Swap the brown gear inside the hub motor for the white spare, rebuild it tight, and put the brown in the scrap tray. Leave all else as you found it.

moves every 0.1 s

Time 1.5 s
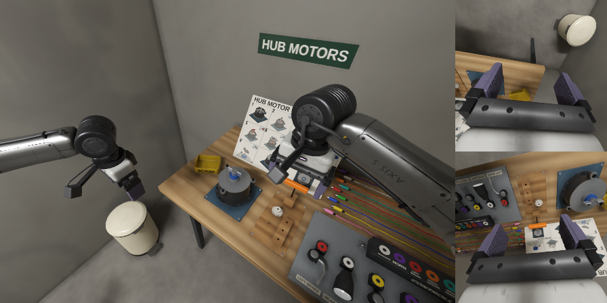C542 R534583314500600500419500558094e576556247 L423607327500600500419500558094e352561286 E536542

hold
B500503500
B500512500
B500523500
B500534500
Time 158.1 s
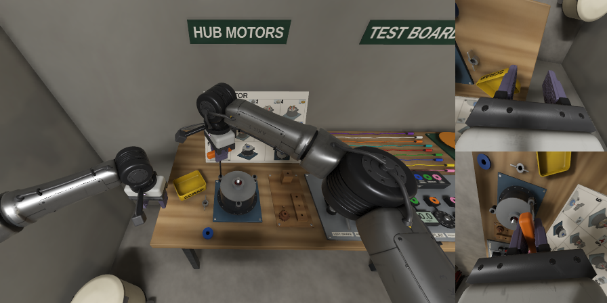C546 R489602342500600500453500588015e553565293 L438631318500600500400500500048e375581266 E500546

hold
R500503500500498500500
R500501500500493500500
R501492499500494500500
R503483499500494500500
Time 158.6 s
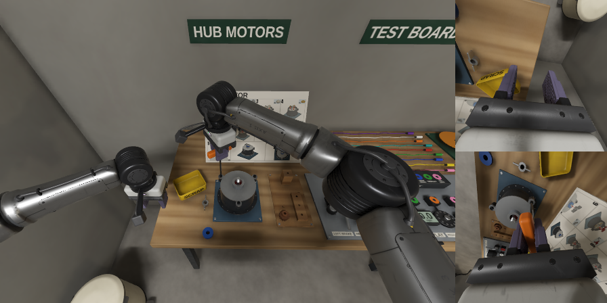C546 R489601342500600500447500585015e553564293 L438631318500600500400500500048e375581267 E500546

R510480500500485500500
R518484501500474500500 L502500500
R526492500500462500500 L512502495
R532500500500454500500 L524504490
R535505500500451500500 L536507486
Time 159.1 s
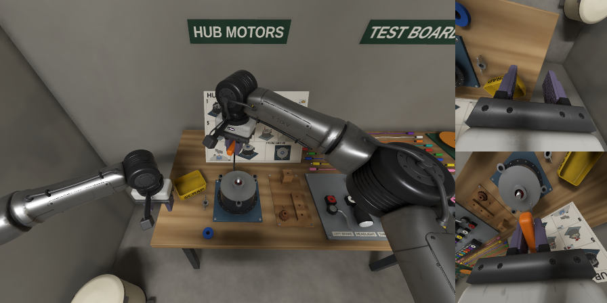C546 R502595342500600500406500534015e563562292 L445632315500600500400500499048e377582268 E500546

R535505500500450500500 L546508483e524505518
R533504499499451500500 L550508481e528503520
R530504499499455500500 L550508480
R523506500500466500500 L548511480
R515507500500478500500 L544515482
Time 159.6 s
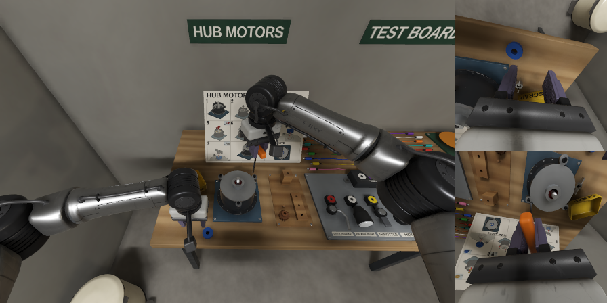C546 R517598342500600500409500458015e578564290 L472638305500600500400500500048e393585279 E500546

R507507500500489500500 L531520488
R501506500 L517522494
L506517497
R499501500500500500500 L501510499
L500504500
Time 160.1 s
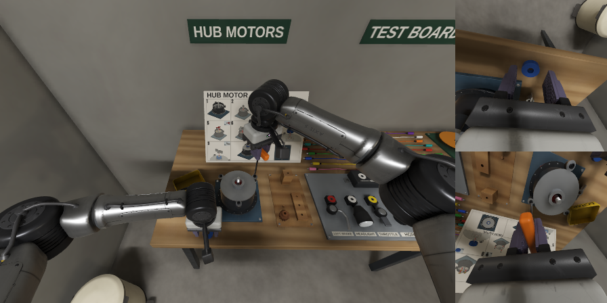C546 R518600342500600500412500452015e580566290 L479646302500600500400500499048e400592282 E500546

hold
hold
L500500500
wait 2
R500502500 L500506501
R500505500 L500512501
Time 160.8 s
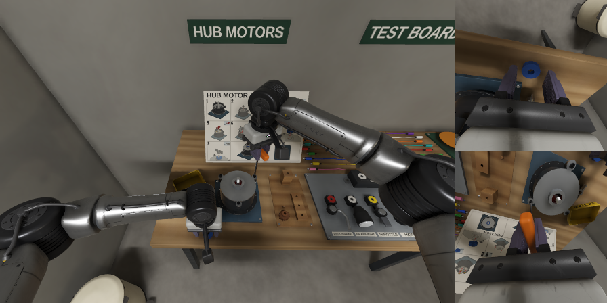C546 R518600342500600500412500453015e580566289 L479647302500600500400500500048e401593282 E500546

R500505500 L500513500
R500504500500503500500 L501510500
R500503500500518500500 L500507500
R500502500500534500500 L500505500
R500502500500542500500e500496500
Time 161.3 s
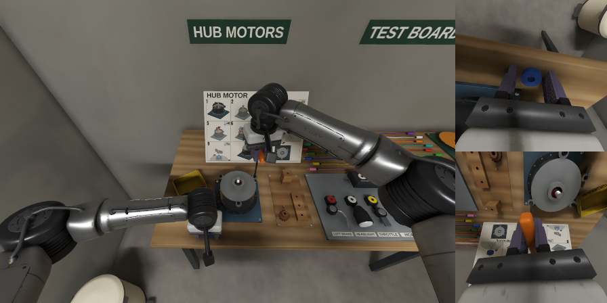C546 R518602342500600500401500486015e580567289 L479652302500600500400500499048e401595281 E500546

R500503500500544500500
R500501500500544500500
R500501500500544500500
R500501500500544500500
R500501500500544500500
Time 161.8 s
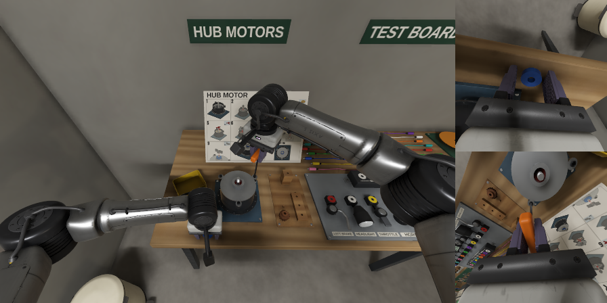C546 R518602342500600500422500563015e580566289 L479652302500600500400500500048e401595281 E500546

R500501500500545500500
R500501500500542500500
R500501500500527500500
R500501500499511500500
hold
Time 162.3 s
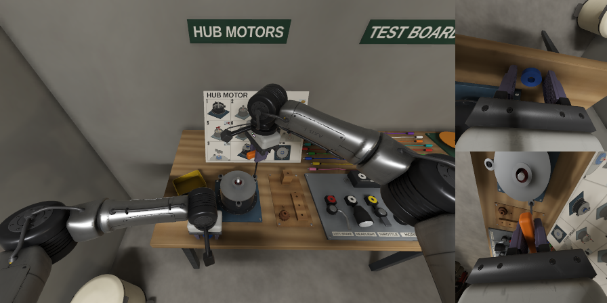C546 R518602342500600500458500591015e580565289 L479652302500600500400500500048e401595281 E500546

R500501500500503500500
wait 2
L500500500500500500460
L500500500500500500460
L500500500500500500460
hold
